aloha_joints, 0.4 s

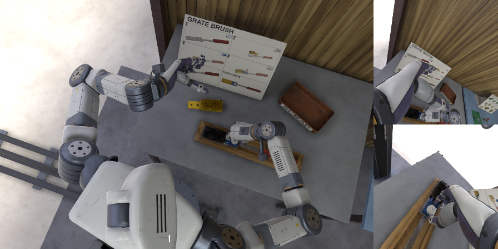R joints 43 41 -63 91 92 -71 -73, 455 -140 59, -1 -1 -100, -32 95 -1, 21, tips 15 22 124, 15 71 125, 6 44 72, -10 41 65, -22 40 58. L joints 53 37 -38 144 34 -94 139, 478 61 451, 44 -83 -35, -80 -54 27, 96, tips 15 12 123, 21 -106 124, 4 -106 125, -13 -107 122, -28 -104 102. Torso joints 838. Base. Camera 121 -81 1300, 22 12 -97, 50 -86 1
[0.928, 0.639, -0.668, 2.509, 0.597, -1.643, 2.418, 1.00, 0.015, 0.012, 0.123, 0.021, -0.106, 0.124, 0.004, -0.106, 0.125, -0.013, -0.107, 0.122, -0.028, -0.104, 0.102, 0.759, 0.719, -1.103, 1.583, 1.600, -1.239, -1.280, 0.22, 0.015, 0.022, 0.124, 0.015, 0.071, 0.125, 0.006, 0.044, 0.072, -0.010, 0.041, 0.065, -0.022, 0.040, 0.058, 0.838, 0.000, 0.000, 0.000]

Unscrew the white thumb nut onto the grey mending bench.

[0.926, 0.641, -0.666, 2.509, 0.598, -1.642, 2.418, 1.00, 0.015, 0.012, 0.123, 0.021, -0.106, 0.124, 0.004, -0.106, 0.125, -0.013, -0.107, 0.122, -0.028, -0.104, 0.102, 0.371, 0.767, -0.788, 1.921, 0.919, -0.982, -0.208, 0.22, 0.015, 0.021, 0.124, 0.015, 0.071, 0.125, 0.006, 0.044, 0.074, -0.010, 0.041, 0.066, -0.021, 0.039, 0.060, 0.838, 0.000, 0.000, 0.000]
